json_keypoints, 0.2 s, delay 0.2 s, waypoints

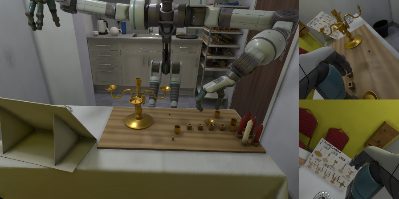R 604 -509 487, 0 0 -100, 100 0 0, 119, tips 21 -14 152, 30 130 154, 6 130 155. L 599 269 126, 0 -2 -100, -28 96 -2, 67, tips 21 -14 153, 33 -102 155, 9 -102 154. Base. Camera 1419 96 565, -88 -14 -46, -16 99 1
{"right": {"points": [604.1, -509.0, 606.6, 534.6, -509.0, 486.6, 673.6, -508.9, 486.5], "thumb": [21.3, -13.6, 151.9], "index": [30.0, 129.6, 153.6], "middle": [5.7, 130.3, 154.5]}, "left": {"points": [598.7, 271.4, 246.4, 586.7, 311.1, 125.7, 610.9, 227.4, 127.2], "thumb": [21.3, -14.2, 153.1], "index": [33.5, -101.5, 154.7], "middle": [8.9, -102.0, 154.2]}, "base": [0.0, 0.0, 0.000]}

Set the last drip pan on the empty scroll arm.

{"right": {"points": [604.5, -509.8, 606.5, 535.0, -509.8, 486.4, 674.0, -509.8, 486.5], "index": [30.0, 129.5, 153.6], "middle": [5.7, 130.2, 154.5]}, "left": {"points": [578.2, 291.5, 191.0, 571.7, 335.0, 71.1, 585.8, 248.6, 70.9], "thumb": [21.4, -13.9, 153.1], "index": [33.5, -101.4, 154.8]}, "base": [-0.2, -0.1, 0.000]}
